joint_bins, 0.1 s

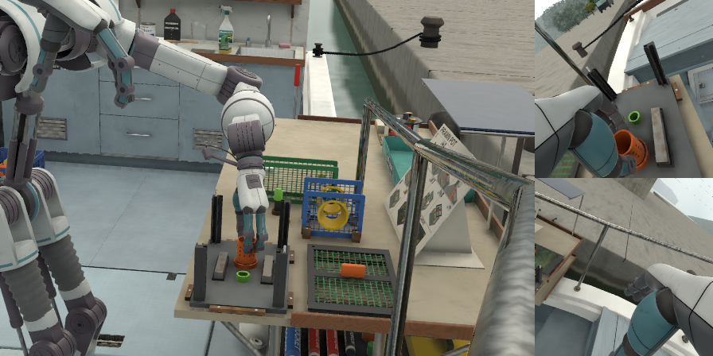R joints 15 86 37 95 87 -94 2, 501 -690 1418, 0 0 -100, 100 0 0, 119, tips 21 -14 152, 30 130 154, 6 130 155. L joints 79 25 -85 101 56 -54 24, 625 -145 954, -2 -2 -100, -56 83 -1, 38, tips 21 -29 153, 30 -88 155, 6 -87 154. Torso joints 550. Base. Camera 1020 -1632 1659, -22 92 -33, 97 25 6

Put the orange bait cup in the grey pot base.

128 128 128 128 128 128 128 255 128 128 128 128 128 128 128 128 128 127 128 128 127 128 129 128 49 128 128 128 128 128 128 128 128 128 128 128 128 128
